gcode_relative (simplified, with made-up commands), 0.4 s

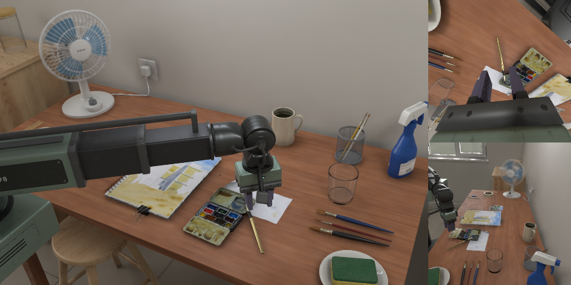R 420 -505 148, 0 0 -100, -65 76 0, 35. Camera -287 -833 839, 71 44 -56, 49 -87 -6

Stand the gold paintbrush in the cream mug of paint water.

G91 G1 X0.0 Y0.0 Z-39.0 A0.0 B0.0 C0.0 S35.7
